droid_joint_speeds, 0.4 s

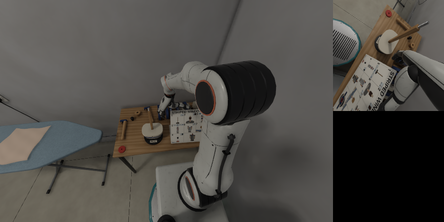R joints -8 10 118 -18 51 -83, 522 11 284, 4 -62 -78, 22 77 -60, 136, tips 21 -41 161, 30 172 159, 6 173 161, -18 174 155, -41 170 127. Torso joints 578. Base. Camera 18 147 920, 64 -8 -76, -13 -99 0

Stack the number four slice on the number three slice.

[0.26, 0.15, -0.35, 0.53, -0.30, 0.35, 0.00, 0.000, 0.000, 0.000, 0.000, 0.000, 0.000, 0.000, 0.000, 0.000, 0.000, 0.000, 0.000, 0.000, 0.000, 0.000, 0.000, 0.000, 0.000, 0.000]
